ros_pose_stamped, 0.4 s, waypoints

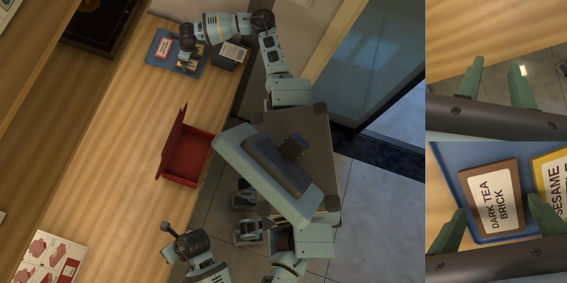R 386 -597 38, -1 0 -100, -31 -95 0, 80. L 452 251 260, 38 0 -93, -76 -57 -31, 33. Base. Camera 405 348 1591, -8 -33 -94, -100 3 7
right_pose: {position: {x: 0.3862, y: -0.5971, z: 0.0376}, orientation: {x: -0.987, y: 0.159, z: 0.003, w: 0.001}}
right_gripper: {position: 0.0802}
left_pose: {position: {x: 0.4520, y: 0.2509, z: 0.2595}, orientation: {x: -0.869, y: 0.455, z: -0.170, w: 0.090}}
left_gripper: {position: 0.0327}
base: {forward: 0.0000, left: 0.0000, turn_left: 0.000}

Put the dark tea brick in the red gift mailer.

right_pose: {position: {x: 0.3862, y: -0.5972, z: 0.0212}, orientation: {x: -0.987, y: 0.159, z: 0.001, w: 0.001}}
left_pose: {position: {x: 0.4520, y: 0.2509, z: 0.2595}, orientation: {x: -0.869, y: 0.456, z: -0.170, w: 0.090}}
base: {forward: 0.0000, left: 0.0001, turn_left: 0.000}
